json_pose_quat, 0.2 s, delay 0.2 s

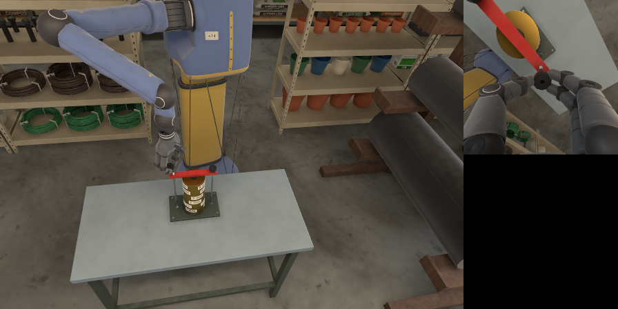R 659 -415 333, -1 0 -100, 56 -83 -1, 22, tips 0 -23 175, 15 23 178, -15 21 178. Base. Camera 1536 -563 1345, -61 31 -73, 37 92 8
{"arm": {"position": [0.659, -0.415, 0.333], "rotation": [0.003, -0.955, -0.295, 0.004], "gripper": 0.022, "thumb": [0.000, -0.023, 0.175], "index": [0.015, 0.023, 0.178], "middle": [-0.015, 0.021, 0.178]}, "base": [0.000, 0.000, 0.000]}

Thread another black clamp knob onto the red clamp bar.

{"arm": {"position": [0.664, -0.410, 0.330], "gripper": 0.007, "thumb": [0.000, -0.001, 0.166], "index": [0.015, 0.004, 0.170], "middle": [-0.015, 0.003, 0.171]}}
